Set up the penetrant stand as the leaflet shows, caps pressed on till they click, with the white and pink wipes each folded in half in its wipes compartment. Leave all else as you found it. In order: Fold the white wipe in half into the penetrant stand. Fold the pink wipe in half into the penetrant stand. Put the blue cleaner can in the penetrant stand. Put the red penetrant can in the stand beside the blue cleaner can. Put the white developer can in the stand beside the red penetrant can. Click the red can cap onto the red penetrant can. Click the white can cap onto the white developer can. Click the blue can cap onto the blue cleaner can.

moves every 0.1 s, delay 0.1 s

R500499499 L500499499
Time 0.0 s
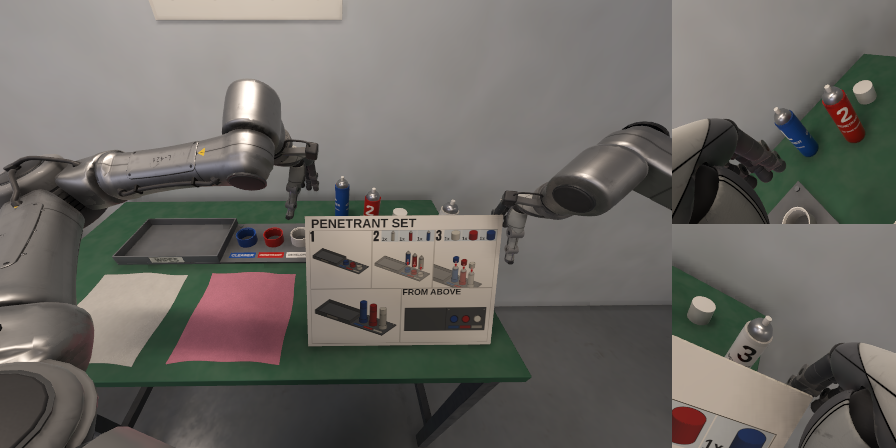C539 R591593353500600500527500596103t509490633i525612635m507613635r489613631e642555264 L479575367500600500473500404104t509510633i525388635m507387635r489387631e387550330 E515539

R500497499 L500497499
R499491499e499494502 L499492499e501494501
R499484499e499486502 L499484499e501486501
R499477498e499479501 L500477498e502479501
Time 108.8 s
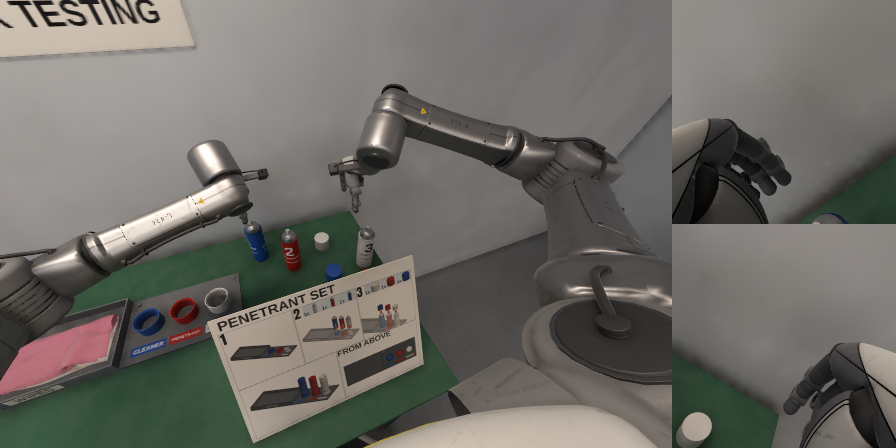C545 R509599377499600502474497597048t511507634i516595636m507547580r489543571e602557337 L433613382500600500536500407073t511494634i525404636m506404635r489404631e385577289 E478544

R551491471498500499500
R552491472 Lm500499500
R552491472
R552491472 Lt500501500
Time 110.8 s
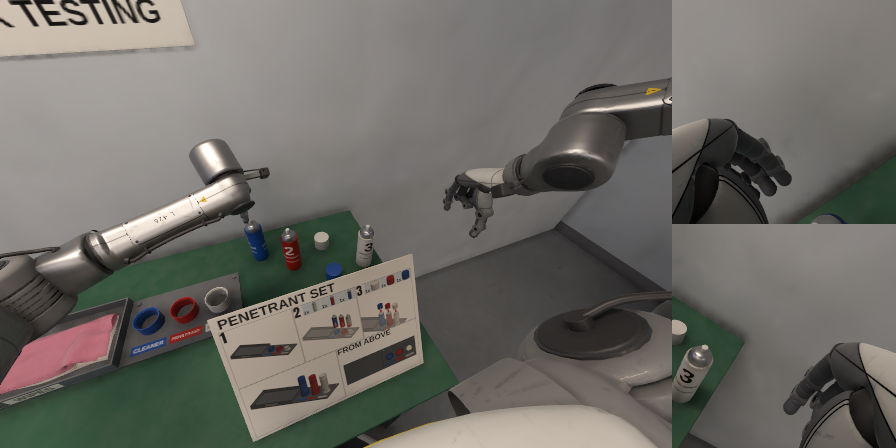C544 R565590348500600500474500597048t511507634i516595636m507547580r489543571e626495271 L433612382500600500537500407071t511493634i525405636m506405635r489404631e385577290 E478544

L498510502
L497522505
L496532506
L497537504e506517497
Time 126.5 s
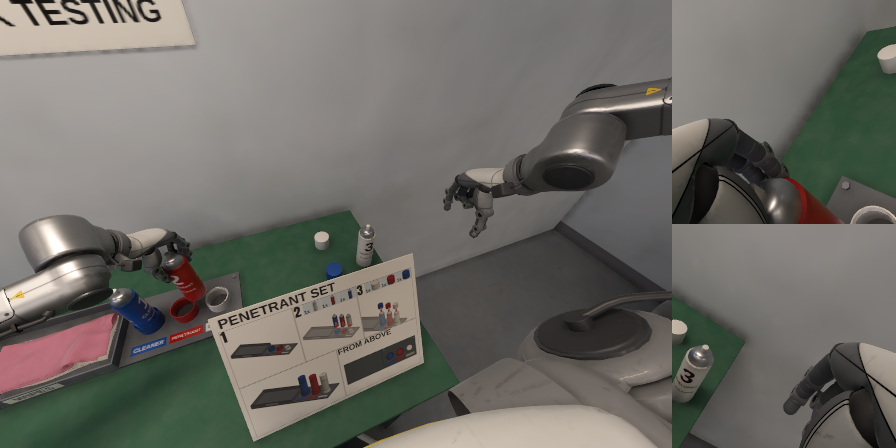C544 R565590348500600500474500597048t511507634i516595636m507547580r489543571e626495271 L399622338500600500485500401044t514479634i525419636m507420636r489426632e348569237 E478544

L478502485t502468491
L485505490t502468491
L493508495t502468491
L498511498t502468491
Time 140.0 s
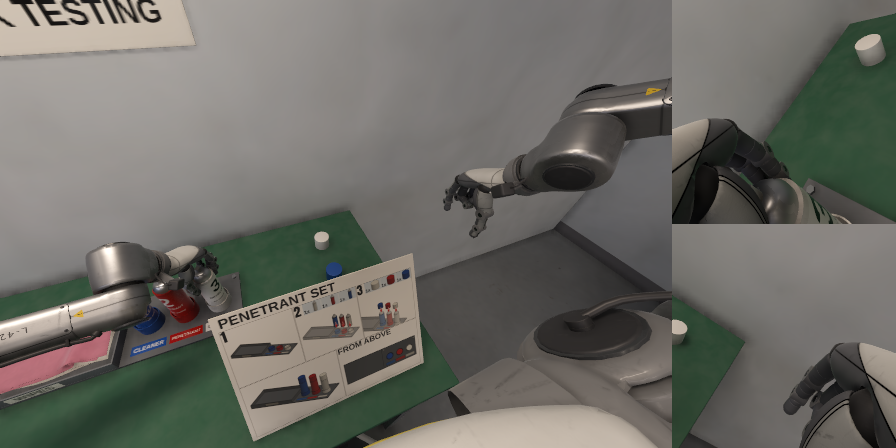C544 R565590348500600500474500597048t511507634i516595636m507547580r489543571e626495272 L411638340500600500485500401048t513481634i525417636m507417636r488425632e351568248 E478544

Lt499504500i500495500m500495500r500494500
Lt499508500i499493499m500493499r500488500
Lt498509500i499490499m500491499r500487500
Lt499509500i500491500m499491500r500486500
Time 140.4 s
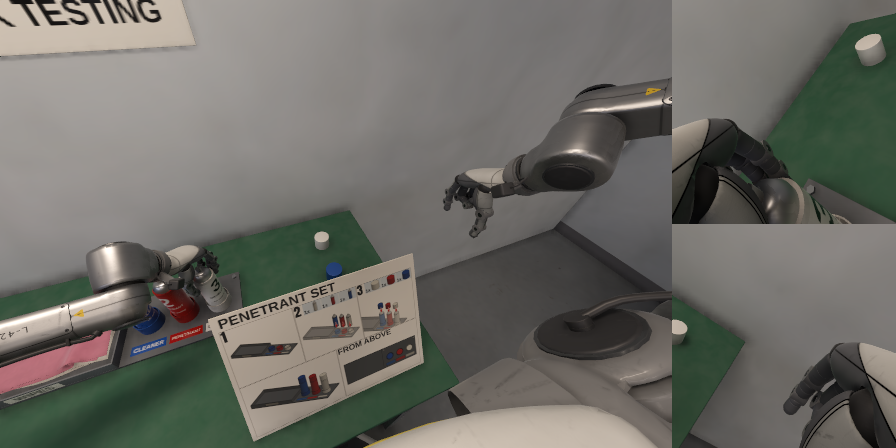C544 R565590348500600500474500597048t511507634i516595636m507547580r489543571e626495272 L411638340500600500485500401056t513485634i525413636m507413636r488419632e351568248 E478544

Li500495500m499494500
hold
hold
hold
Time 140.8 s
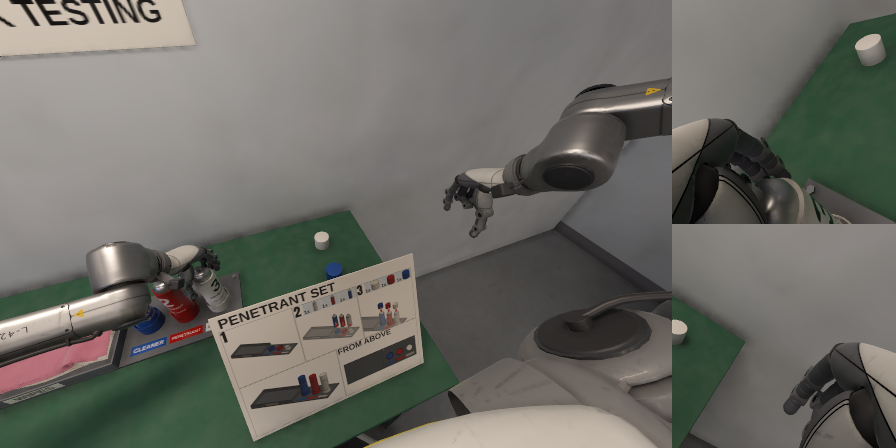C544 R565590348500600500474500597048t511507634i516595636m507547580r489543571e626495272 L411638340500600500485500401073t511494634i525405635m506404635r488405632e351568248 E478544

hold
L500489499
L500476499
L500464499
L503458499
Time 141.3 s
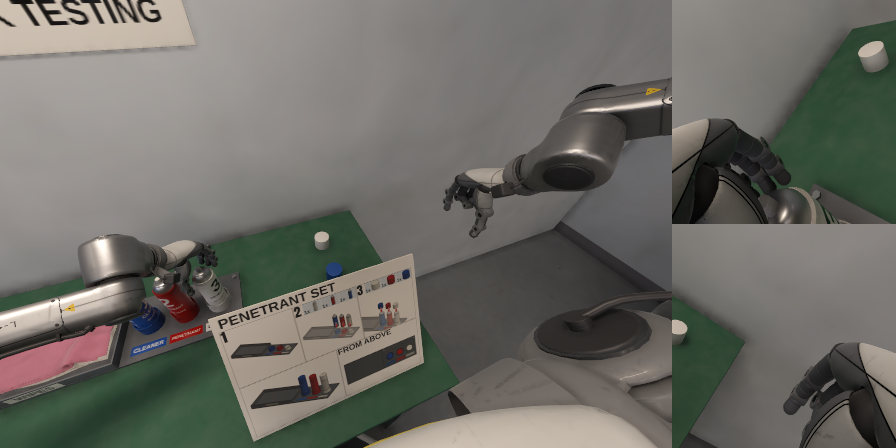C544 R565590348500600500474500597048t511507634i516595636m507547580r489543571e626495272 L411632340500600500485500401073t511494634i525405635m506404635r488405632e350566248 E478544

L514462501500504500500
L528473504500510500500e506480520
L542491507500515500500
L552506509500518501500
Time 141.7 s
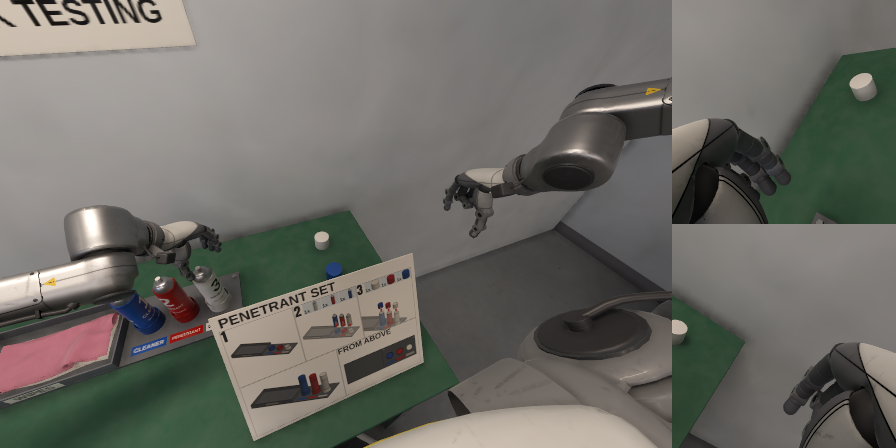C544 R565590348500600500474500597048t511507634i516595636m507547580r489543571e626495272 L419618342500600500475500403073t511494634i525405635m506404635r488405632e351556252 E478544

L556513509500520500500
L557513508500520500500
L557512508500520500500
L557513508500520499500e530506539
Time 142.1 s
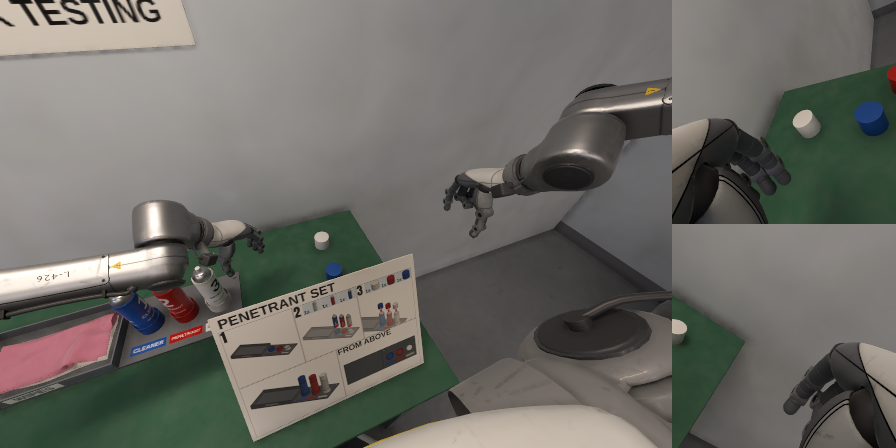C544 R565590348500600500474500597048t511507634i516595636m507547580r489543571e626495272 L443624345499600500448499415073t511494634i525405635m506404635r488405632e359560268 E478544

L556513508501520499500e533505538
L556513508501519499500e536505537
L556513508500519499500
L556513508500520499500
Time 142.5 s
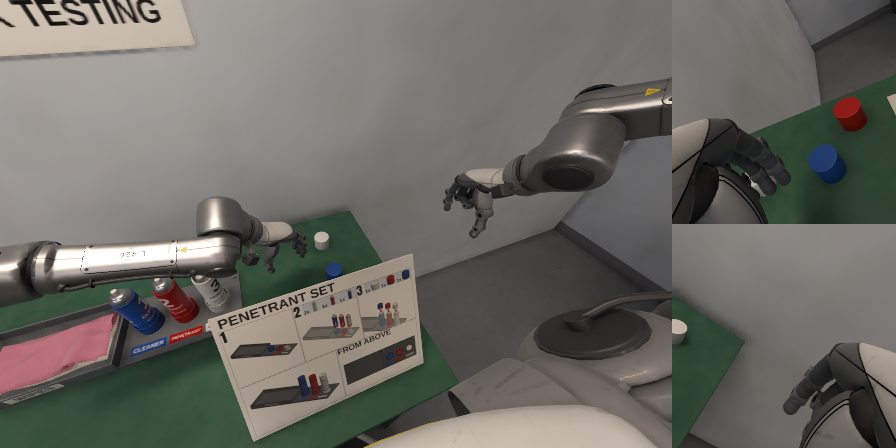C544 R565590348500600500474500597048t511507634i516595636m507547580r489543571e626494272 L468630349500600499425499434073t511494634i525405635m506404635r488405632e374562284 E478544

L556512509501520499500
L556512509501519499500
L556512508501519500500
L555512508501519500500
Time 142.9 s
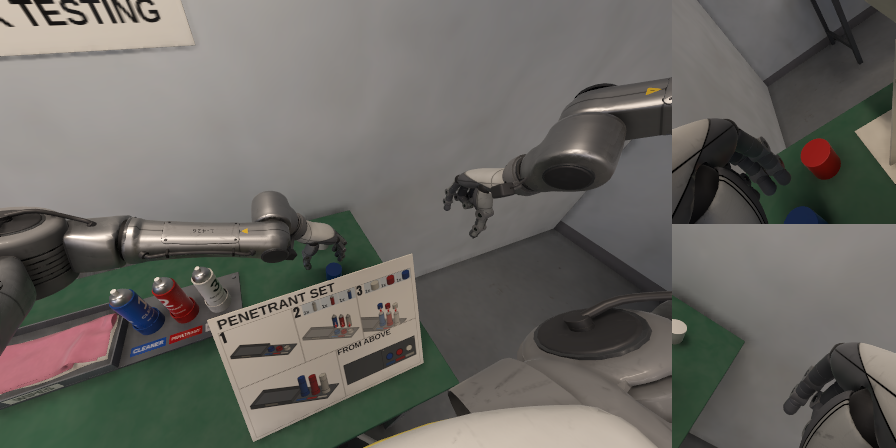C544 R565590348500600500474500597048t511507634i516595636m507547580r489543571e625494271 L492636354500600499409499458073t511494634i525405635m506404635r488405632e394562299 E478544

L552511508501518499500
L547510507501517499500
L536508505501513499500
L524504502501508499500
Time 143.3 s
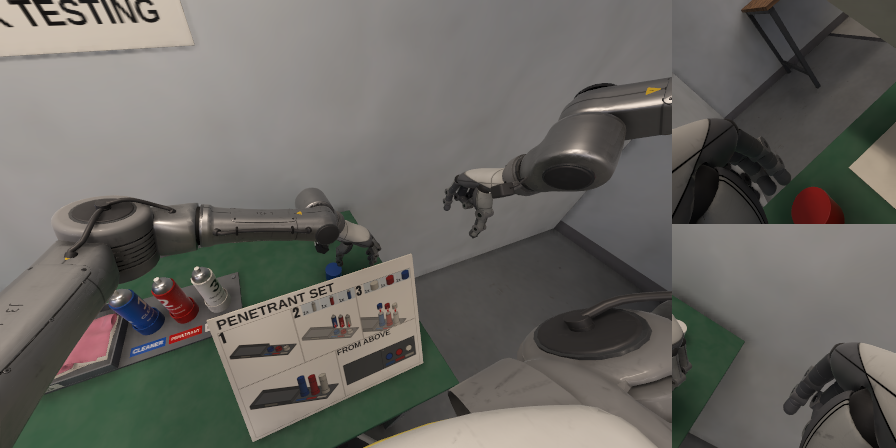C544 R565590348500600500474500597048t511507634i516595636m507547580r489543571e625494271 L514642357500600500401500484073t511494634i525405635m506404635r488405632e417564308 E478544

L511501500500504500500
hold
hold
hold
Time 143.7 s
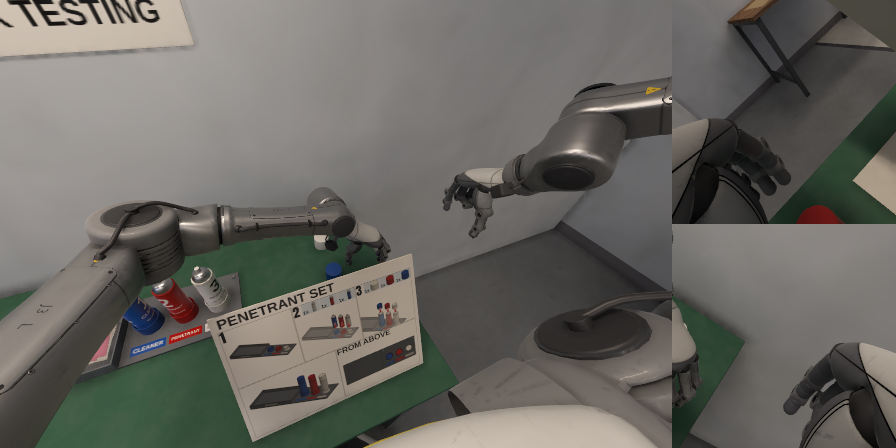C544 R565590348500600500474500597048t511507634i516595636m507547580r489543571e625494271 L518642358500600499401500489073t511494634i525405635m506404635r488405632e425567309 E478544

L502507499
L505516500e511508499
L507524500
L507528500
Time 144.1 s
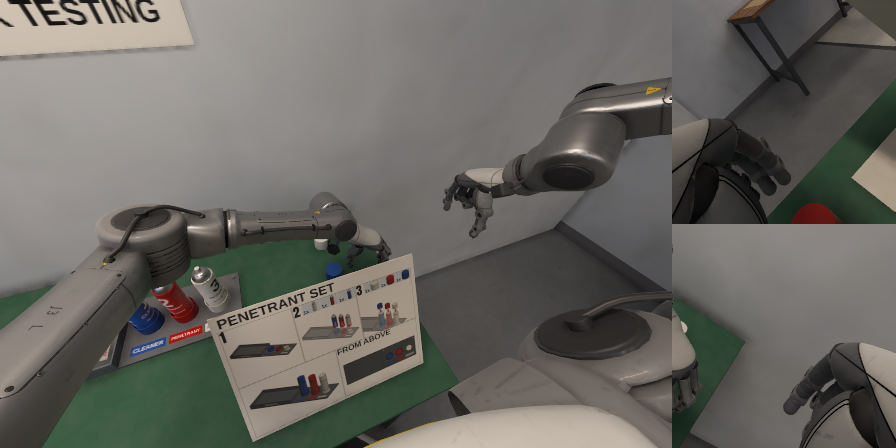C544 R565590348500600500474500597048t511507634i516595636m507547580r489543571e625494271 L520647358500600499401500489073t511494634i525405635m506404635r488405632e427568309 E478544

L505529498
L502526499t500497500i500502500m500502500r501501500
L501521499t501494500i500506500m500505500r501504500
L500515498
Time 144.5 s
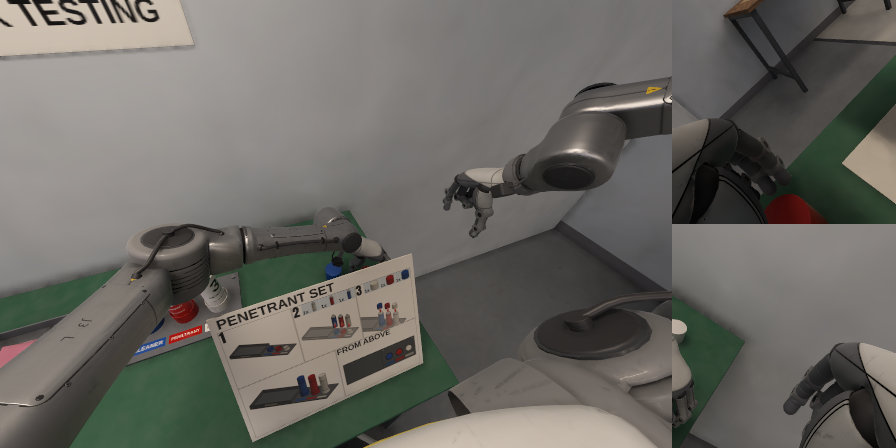C544 R565590348500600500474500597048t511507634i516595636m507547580r489543571e625494271 L522660359500600499401500489071t512493634i525406635m506405635r489405632e433577307 E478544

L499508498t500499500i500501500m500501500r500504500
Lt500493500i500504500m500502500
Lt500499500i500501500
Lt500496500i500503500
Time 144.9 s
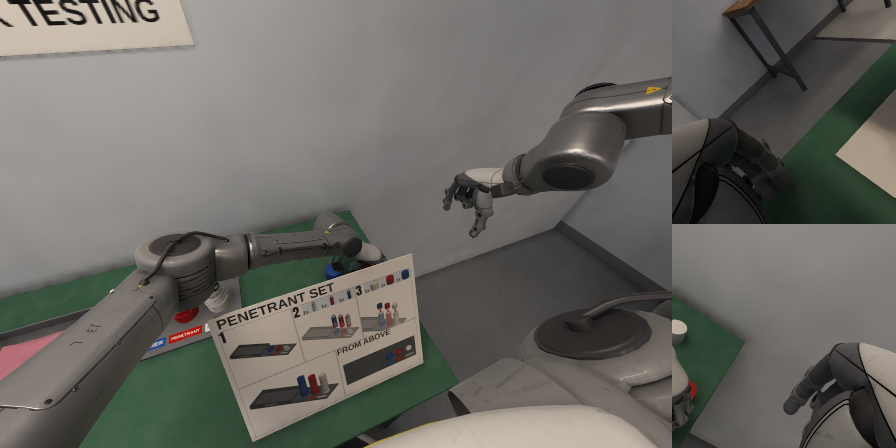C544 R565590348500600500474500597048t511507634i516595636m507547580r489543571e625494271 L522663359500600500401500489061t512487634i525411635m506409635r489409632e434580306 E478544

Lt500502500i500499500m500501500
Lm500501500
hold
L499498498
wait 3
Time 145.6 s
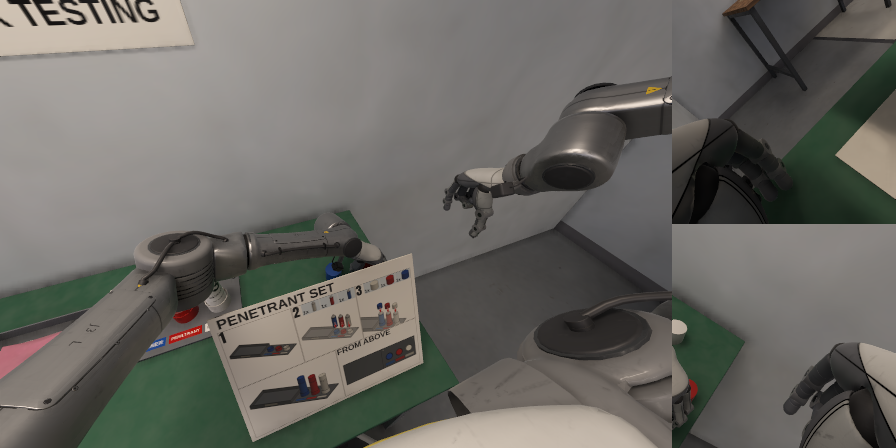C544 R565590348500600500474500597048t511507634i516595636m507547580r489543571e625494271 L522663359500600500401500489060t512487634i525411635m506411635r489410632e434580306 E478544

L500489498
L500479499501499500500t500502500i500498500m500499500r500499500e497485505
L499469503501495500500t499505500i500495500m500495500r500496500e493478506
L498464508500490500500t499506500i500494500m500494500r500495500e493474506
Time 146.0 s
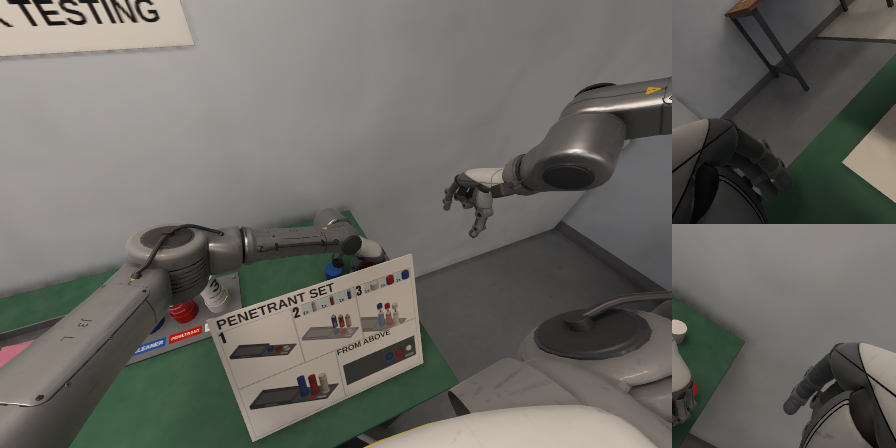C544 R565590348500600500474500597048t511507634i516595636m507547580r489543571e625495271 L522657359500600500401500488062t512488634i525410635m506410635r489409632e432577307 E478544

L496469516500483500500i500496500e496476506
L495478523500477500500e500482504
L495484524500475499500e502489503
L496487521500478499500
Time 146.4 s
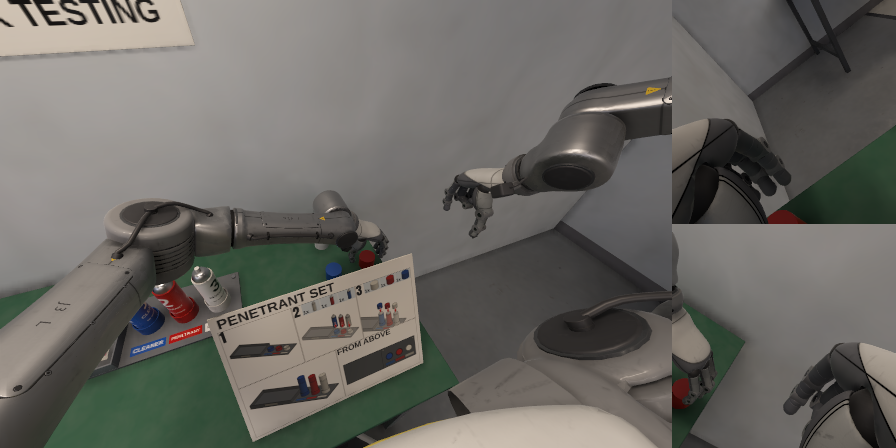C544 R565590348500600500474500597048t511507634i516595636m507547580r489543571e625495271 L520646367499600500408499461072t511493634i525405635m506405635r489405632e430567310 E478544

L497491516501483500500
L498494510501488500500
hold
L499498500
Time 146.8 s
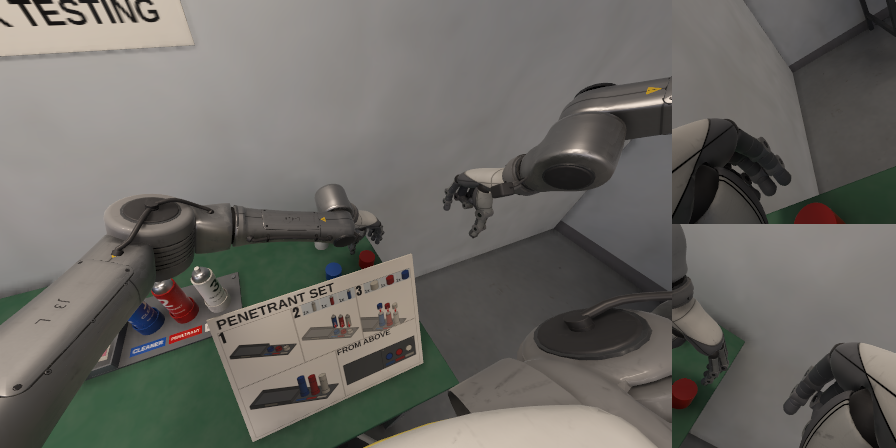C544 R565590348500600500474500597048t511507634i516595636m507547580r489543571e625494271 L520642374500600500419500441072t511493634i525405635m506405635r489405632e430565310 E478544

hold
L499499498
L500501498
L502507500
L504514502
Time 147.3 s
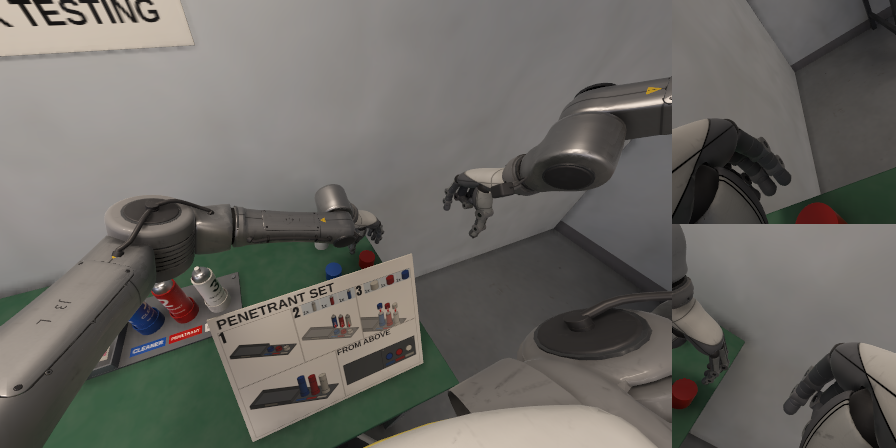C544 R565590348500600500474500597048t511507634i516595636m507547580r489543571e625494271 L520643374500600500419500441072t511493634i525405635m506405635r489405632e430565310 E478544

L506523504
L507529504
L505530503
L503527501t500498500i500502500m500502500r500501500
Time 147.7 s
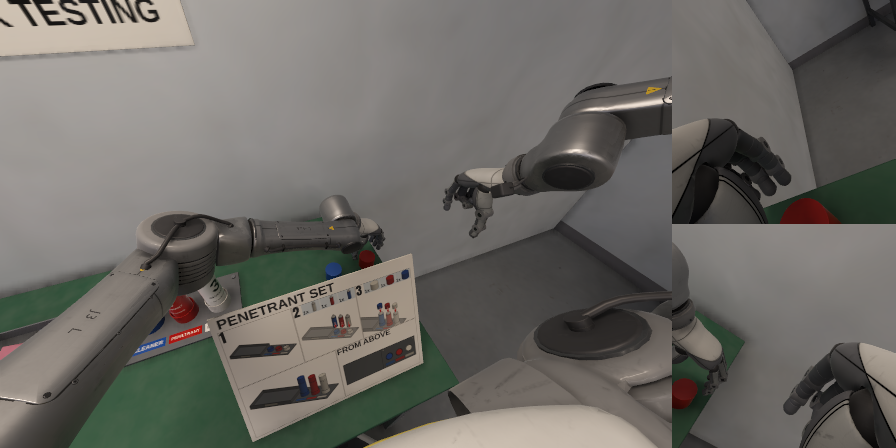C544 R565590348500600500474500597048t511507634i516595636m507547580r489543571e625494271 L522654376500600499419500441072t511493634i525405635m506405635r489405632e437572309 E478544

L501522499t501495500i500505500m500505500r500504500e515513496
L500516499i500505500
L499507499t500497500i500502500m500501500r500504500
Lt501488499i500507500m500503499
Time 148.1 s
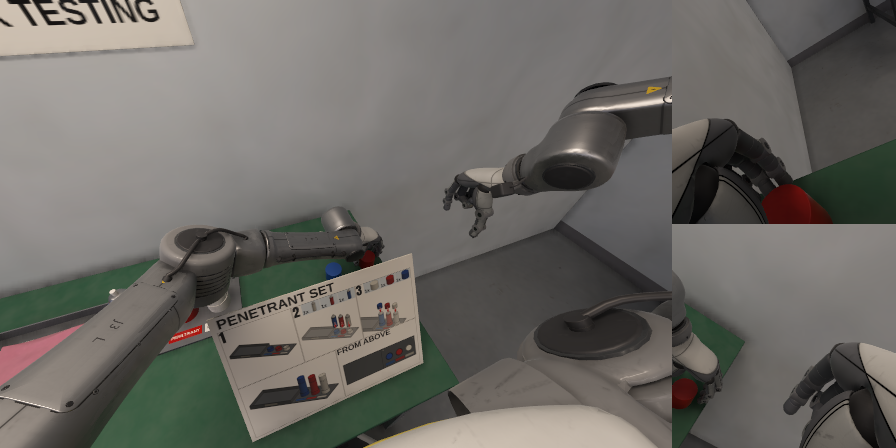C544 R565590348500600500474500597048t511507634i516595636m507547580r489543571e625494271 L523663377500600500419500441063t512489634i525410635m506409636r489408632e442578307 E478544

Lt500499500i500501500m500501500
Lt500493500i500505500m500504500
Lt499505500i500498500m500501500
L499499498t500497500i500504500m500503500r500503500
Lt501497500i500505500m500505500r500505500
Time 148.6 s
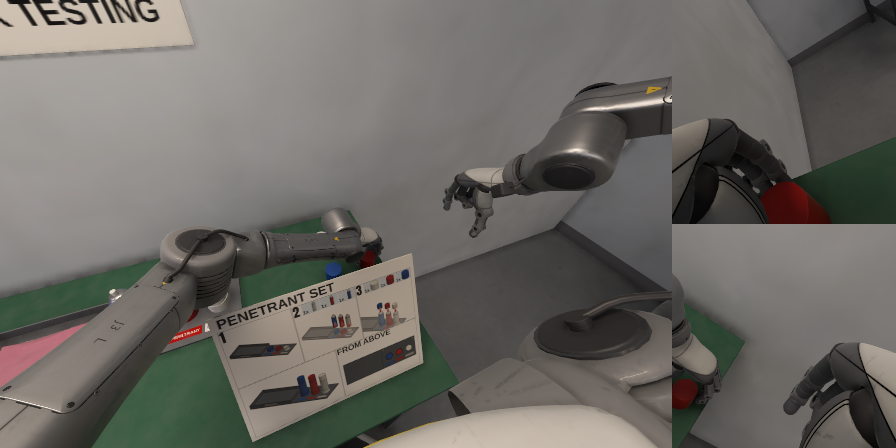C544 R565590348500600500474500597048t511507634i516595636m507547580r489543571e625494271 L523663377500600500419500441054t513483634i525414635m506412635r489410632e443579307 E478544

L499500498i500505500
Lt501496500i500505500m500505500r500505500
L500499498t500501500i500499500m500505500r500505500
Li500499500m500505500r500506500
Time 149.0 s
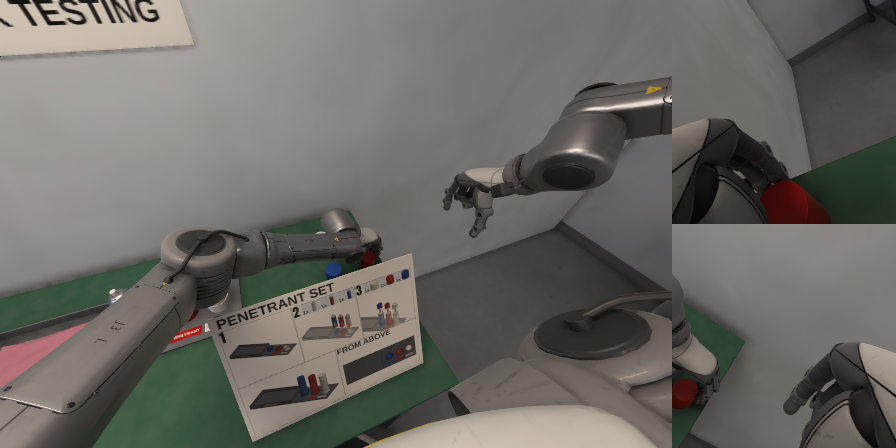C544 R565590348500600500474500597048t511507634i516595636m507547580r489543571e625494271 L523663377500600500419500441048t513482634i525417635m506417635r489415632e443579307 E478544

Li500499500m500505500r500506500
Lt501492499i500505499m500501499r500505500
Lt502479496i499512498m500503498
Lt503467492i499518497m500506498
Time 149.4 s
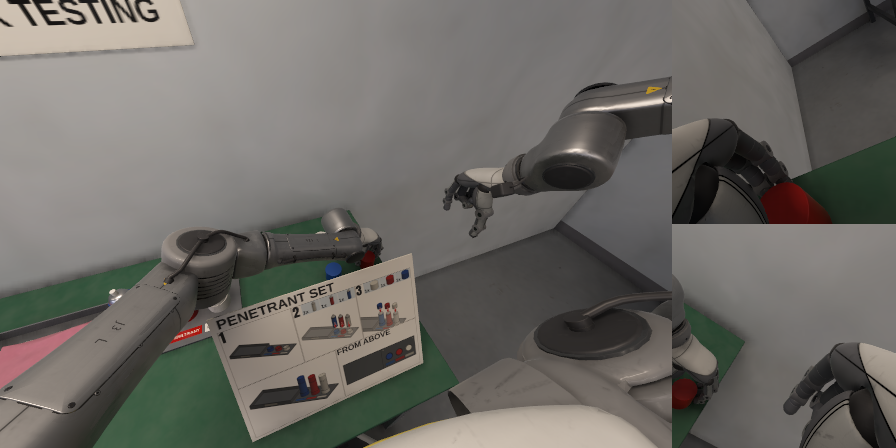C544 R565590348500600500474500597048t511507634i516595636m507547580r489543571e625494271 L523663377500600500419500441048t513483634i525417635m506421635r489422632e443579307 E478544

Lt503468492i498518497m500509498
Lt502469492i498520496m500511498r500501500
L499492498t502471492i498521495m500512497r500502500
L499482498t502471491
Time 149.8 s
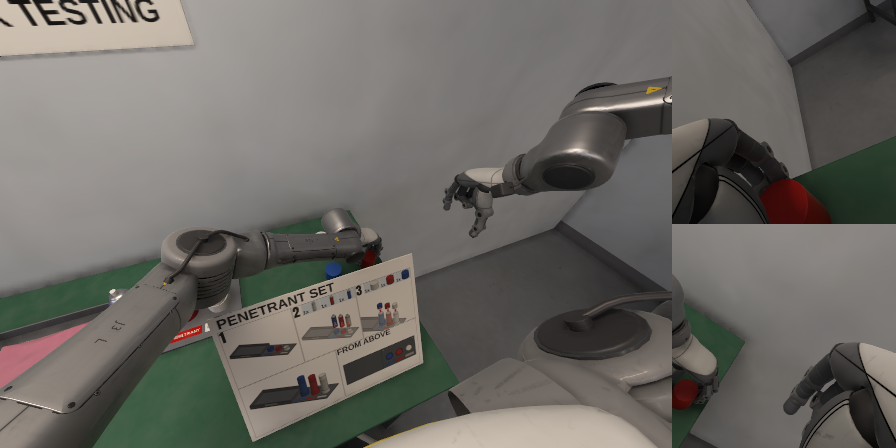C544 R565590348500600500474500597048t511507634i516595636m507547580r489543571e625494271 L523663377500600500419500441042t514477634i525418635m506420635r489423632e443579307 E478544

L494469496500499500500t502470491
L486458493t502470491
L478450492500499500500t502470491
L473448489500499500500t502470491e461463503
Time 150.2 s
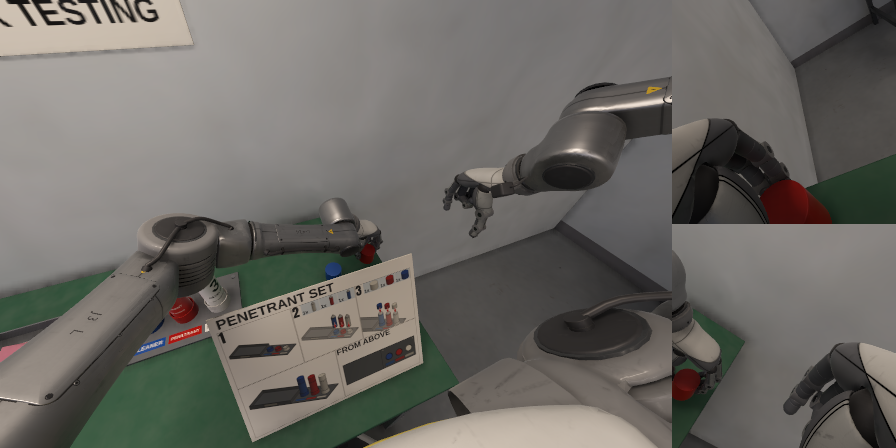C544 R565590348500600500474500597048t511507634i516595636m507547580r489543571e625494271 L520651376500600500420500440041t514477634i525419635m506420635r489425632e434571309 E478544

L470447488499498500500t502470491e461461500
L469447488499498500500t502470491e464462498
L466449487499498500500t502470491e461464493
L461454485499498500500t502470491e460466490
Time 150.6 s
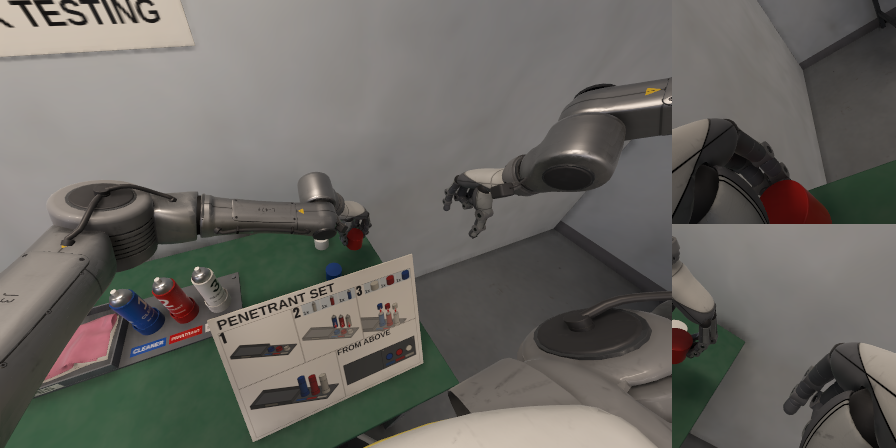C544 R565590348500600500474500597048t511507634i516595636m507547580r489543571e625494271 L509629372500600501421501438041t514477634i525419635m506420635r489425632e417556309 E478544

L455461483499498500500t502470491
L449470482499498500500t502470491
L446479481498497500500t502470491
L443488480498496501500t501470491e455486473
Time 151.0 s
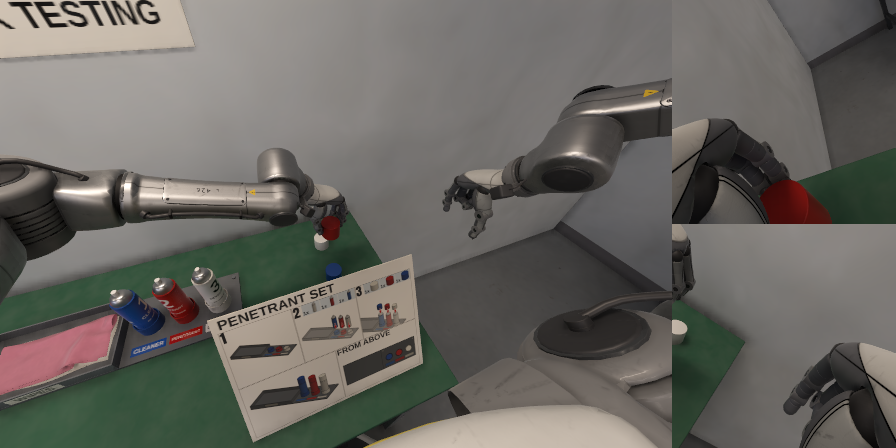C544 R565591348500600500474500597048t511507634i516595636m507547580r489543571e625495272 L490613366501600502423501436041t514477634i525419635m506420635r489425632e397545302 E478544

L442495479499497501500t501470491e458489471
L441498479499497500500t501470491e459492468
L441499479499497500500t501470491e460494465
L441500478499497500500t501470491e463494463
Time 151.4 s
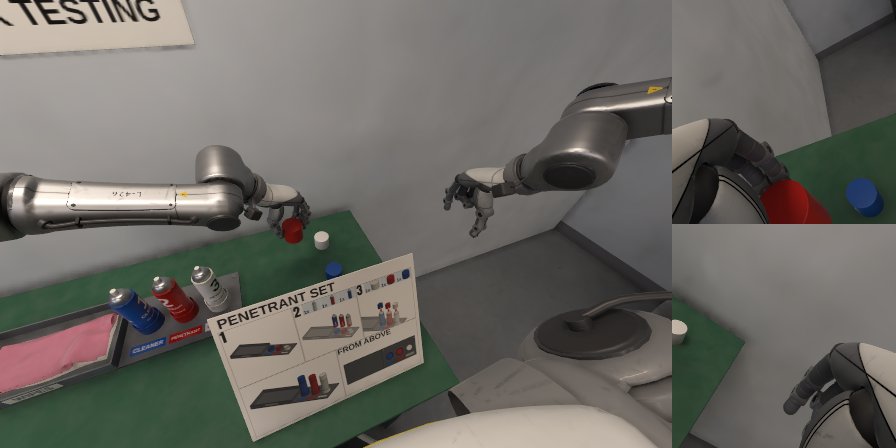C544 R565590348500600500474500597048t511507634i516595636m507547580r489543571e625494271 L466609358500600501427501432041t514477634i525419635m506420635r489425632e377540289 E478544

L441501478499496500500t501470491e466492461
L441500479499496500500t501470491
L441500479499497501500t501470491
L441500479499497501500t501470491
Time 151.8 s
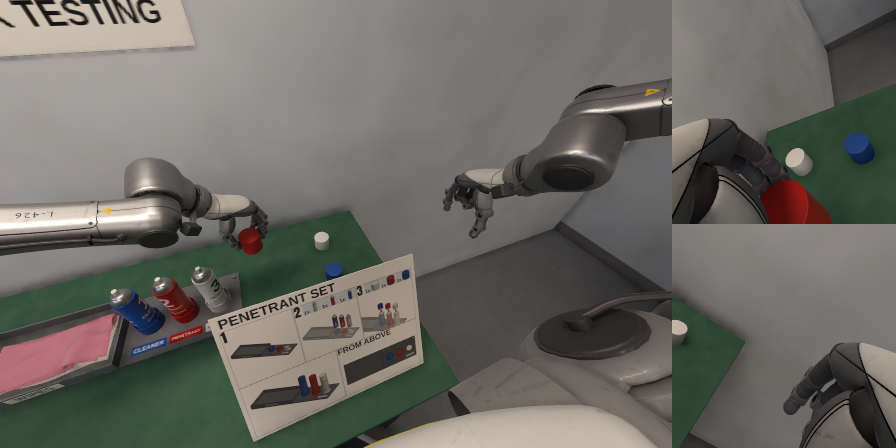C544 R565590348500600500474500597048t511507634i516595636m507547580r489543571e626494272 L441610349501600501431501428041t514477634i525419635m506420635r489425632e362537271 E478544

L441500479499497500500t501470491
L441501480499496500500t501470491
L443501480499496500500t501470491e486490462
L447500481499497500500t501470491e489491465
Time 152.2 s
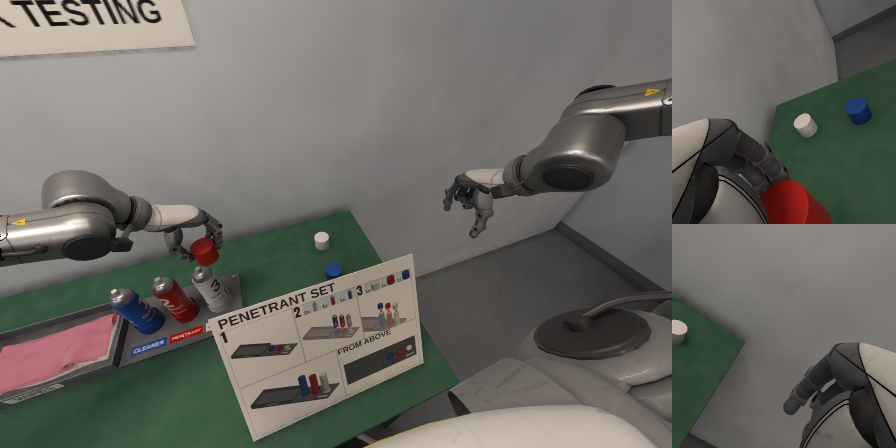C544 R565590348500600500474500597048t511507634i516595636m507547580r489543571e626495272 L416610341500600501434501425041t514477634i525419635m506420635r489425632e352534252 E478544

L457499484500498501500t501471491e493493473
L469500489500498501500t501471491
L481499493t501471491
Lt501471491
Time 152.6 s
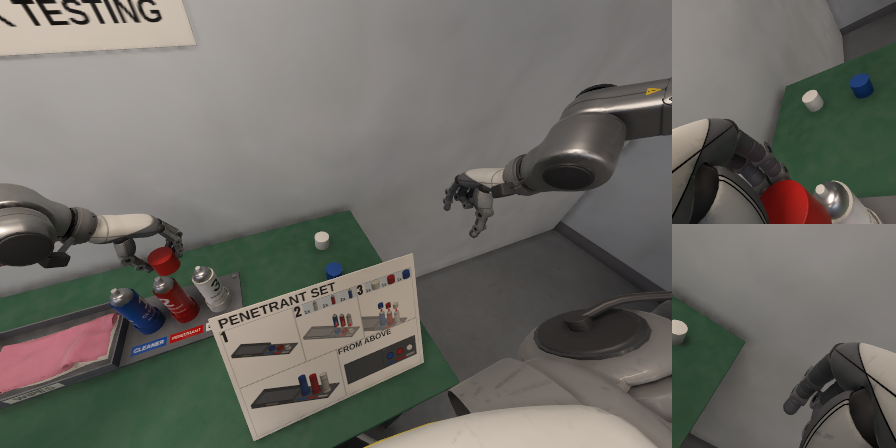C544 R565590348500600500474500597048t511507634i516595636m507547580r489543571e626494272 L398610335500600501437501422041t514477634i525419635m506420635r489425632e348531240 E478544

Lt501471491
Lt501471491
L500499499t501471491
L495503497t500471492
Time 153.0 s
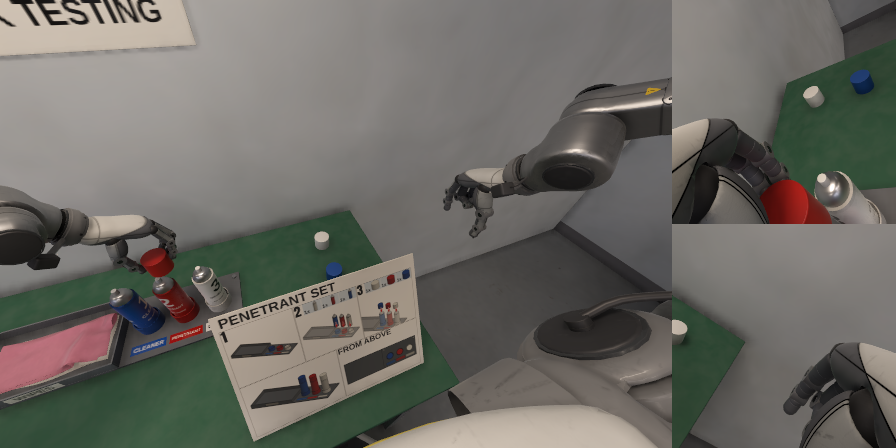C544 R565590348500600500474500597048t511507634i516595636m507547580r489543571e626494272 L396610334500600500437500422041t514477634i525419635m506420635r489425632e348530238 E478544

L487509494t500471492
L483514492t500471492
L486518494t500474493i498518496m500510497
L493520496t499480495i498515497m500508498
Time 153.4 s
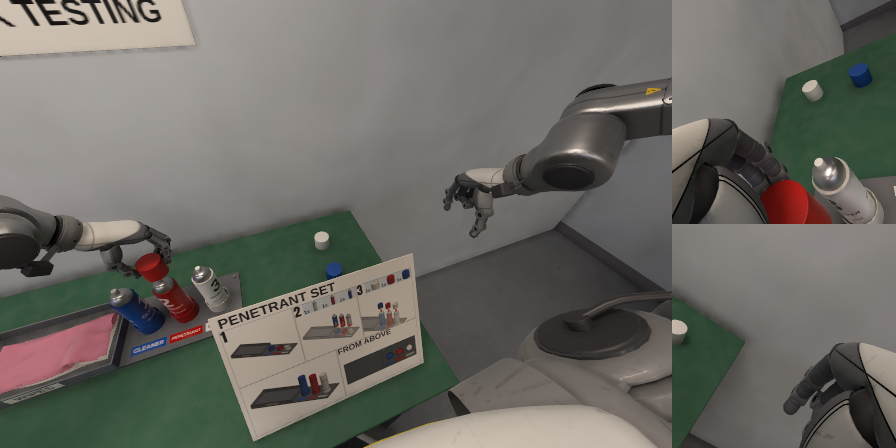C544 R565590348500600500474500597048t511507634i516595636m507547580r489543571e626494272 L391613333500600500437500422041t514477634i525419635m506420635r489425632e347532236 E478544

L498521498t499480495
L500518499t499478495
L500516499t500474493i498517496m500509497
L500513499t500470492i498519496m500510497
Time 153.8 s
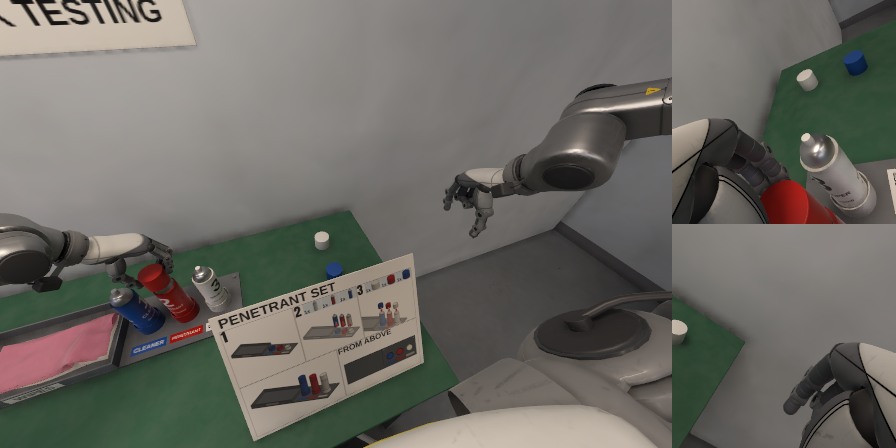C544 R565590348500600500474500597048t511507634i516595636m507547580r489543571e626494272 L389622332500600500437500422043t514479634i525419635m506420635r489425632e347537237 E478544

L500510498t501468491i498520495
L500509498t500468491
L500510498t500469491e501502505
L499511498t500469491
